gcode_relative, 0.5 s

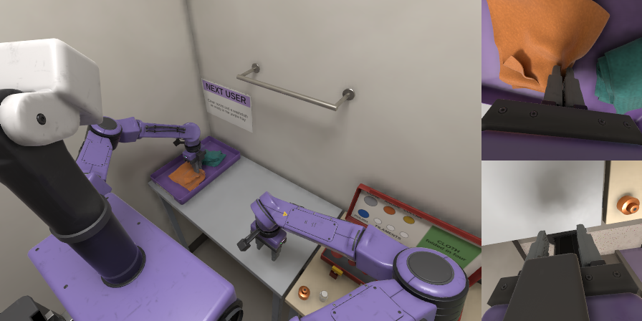R 360 -78 902, 0 0 -100, -9 -100 0, 47. L 544 423 833, -5 0 -100, 100 1 -5, 7. Base. Camera 34 -278 1638, 56 48 -68, 60 -80 -7

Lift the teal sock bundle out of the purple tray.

T2 G91 G1 X-14.5 Y-0.3 Z58.1 A0.2 B0.9 C-1.1 S6.5
